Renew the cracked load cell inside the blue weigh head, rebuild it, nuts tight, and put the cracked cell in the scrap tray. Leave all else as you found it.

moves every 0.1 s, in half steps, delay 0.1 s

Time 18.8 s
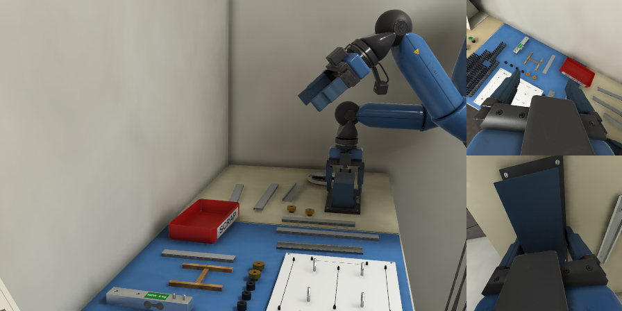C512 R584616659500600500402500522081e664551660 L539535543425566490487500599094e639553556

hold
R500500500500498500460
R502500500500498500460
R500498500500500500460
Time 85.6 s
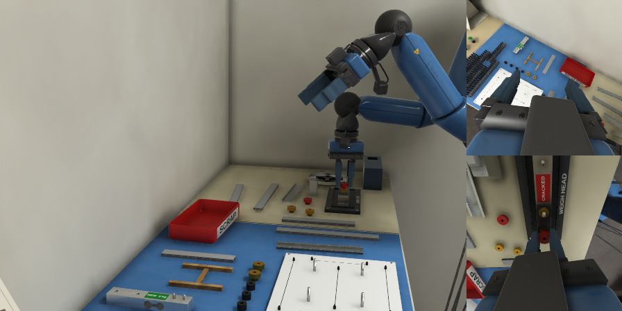C512 R580607643500600500600500494023e659550656 L539535543425566490487500599094e639553556

R502500498500382500500
R502500498500382500500
R502500498500384500500
R502500498500382500500
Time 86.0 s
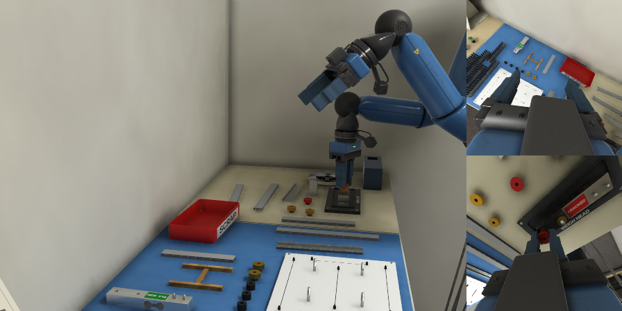C512 R580607643500600500559500581023e659550656 L539535543425566490487500599094e639553556

R502500500500382500500
R502500500500382500500
R502500500500382500500
R502500500500384500500
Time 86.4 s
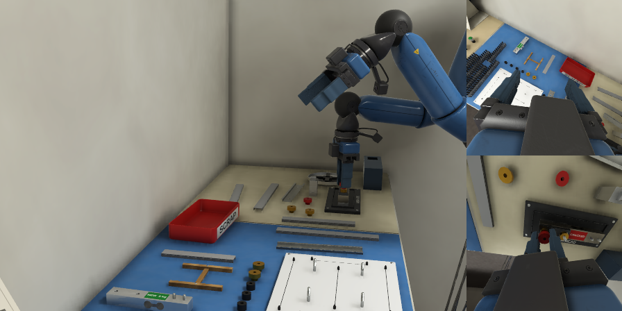C512 R580607643500600500474500596023e659550656 L539535543425566490487500599094e639553556

R502500500500382500500
R502500500500382500500
R502500500500382500500
R502500500500382500500
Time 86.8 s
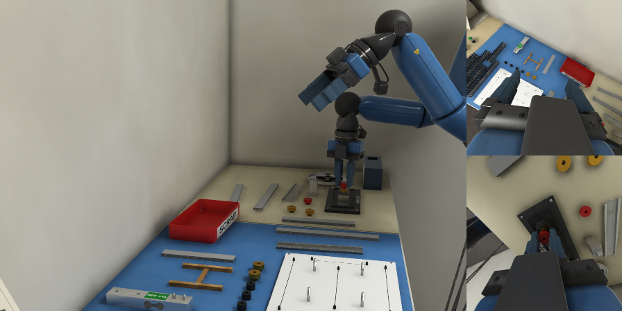C512 R580607643500600500409500540023e659550656 L539535543425566490487500599094e639553556

R502500500500384500500
R502500500500384500500
R502500500500382500500
R502500500500382500500
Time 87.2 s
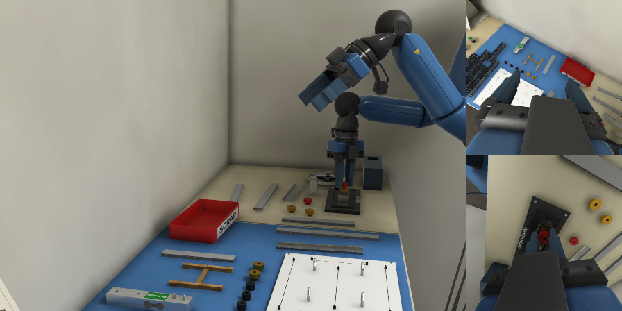C512 R580607643500600500411500455023e659550656 L539535543425566490487500599094e639553556

R502500500500390500510
R502500500500432500508
R502500500500476500500
hold
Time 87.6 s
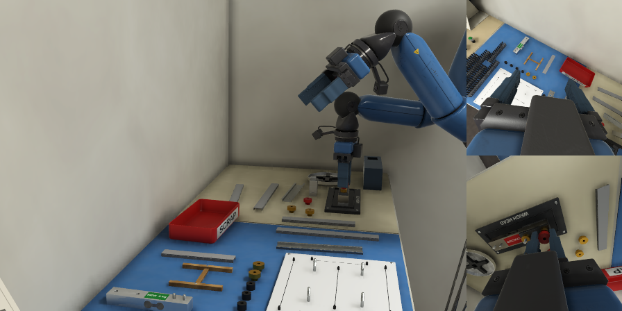C512 R580607643500600500464500407023e659550656 L539535543425566490487500599094e639553556

hold
hold
R498498500500508500500
R498498500500548500500
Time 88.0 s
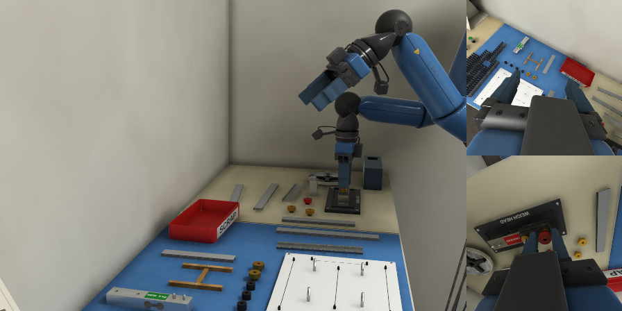C512 R580607643500600500466500406031e659550656 L539535543425566490487500599094e639553556

R500500500500592500500
R500500500500612500500
R500498500500616500500
R500498500500616500500
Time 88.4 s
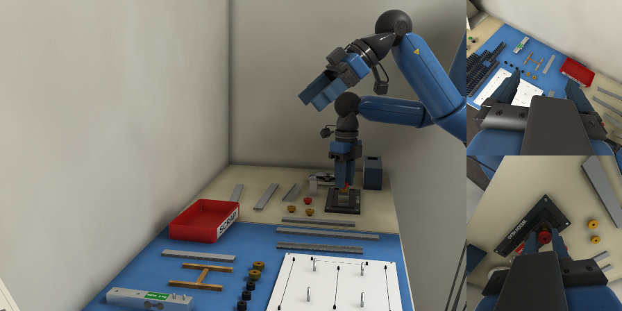C512 R580607643500600500420500440031e659550656 L539535543425566490487500599094e639553556

R502500500500614500500
R500500500500614500500
R500500500500616500500
R500500500500616500500
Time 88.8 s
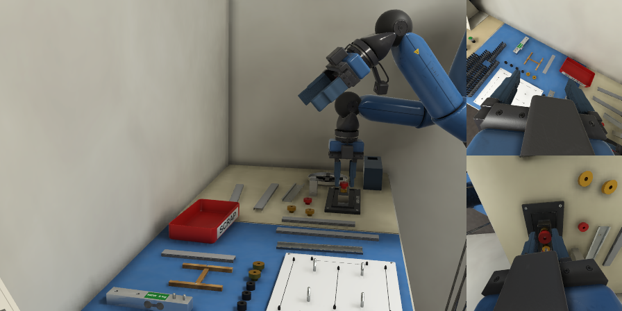C512 R580607643500600500402500522031e659550656 L539535543425566490487500599094e639553556

R500500500500614498500
R500500500500614498500
R500498500500616500500
R500498500500616500500
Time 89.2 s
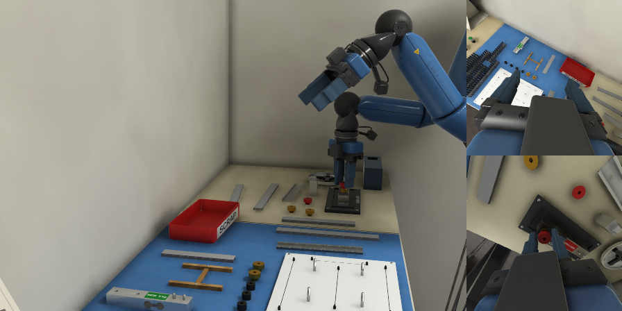C512 R580607643500600500454500589031e659550656 L539535543425566490487500599094e639553556

R502500498500614500500
R502500500500614500500
R500500500500616500500
R500500500500616500500
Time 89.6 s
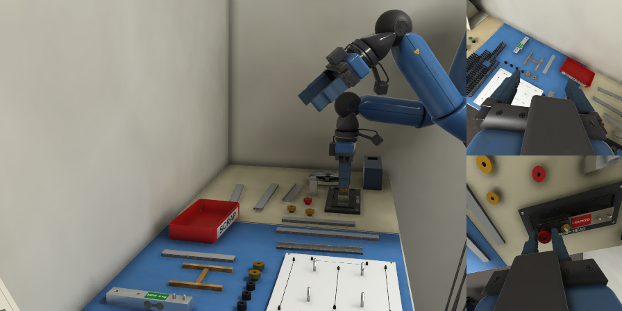C512 R580607643500600500539500592031e659550656 L539535543425566490487500599094e639553556

R500498500500614500500
R500498500500614500500
R500500500500616500500
R500500500500616500500
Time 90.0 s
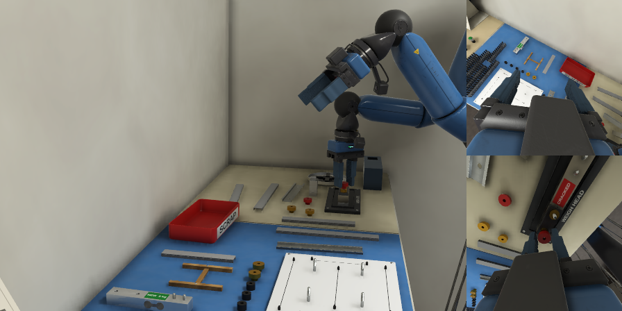C512 R580607643500600500595500530031e659550656 L539535543425566490487500599094e639553556

R500500500500614500500
R500500500500614500500
R500500500502608500469
R500498500502568500500
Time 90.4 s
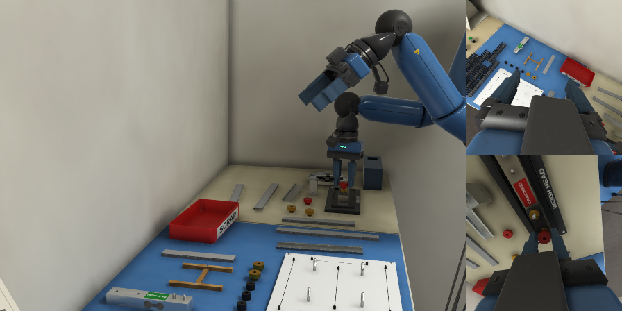C512 R580607643500600500584500446031e659550656 L539535543425566490487500599094e639553556

R500498500500524500500
hold
hold
hold
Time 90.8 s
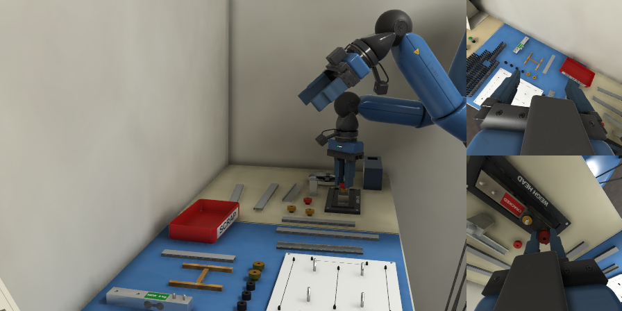C512 R580607643500600500564500423024e659550656 L539535543425566490487500599094e639553556

R502500500500450500500
R502500500500400500500
R502500500500384500500
R502500500500384500500
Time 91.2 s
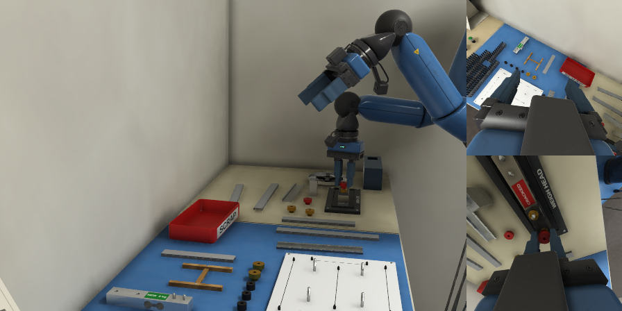C512 R580607643500600500592500461024e659550656 L539535543425566490487500599094e639553556

R502500500500382500500
R502500500500382500500
R502500500500382500500
R502500500500382500500
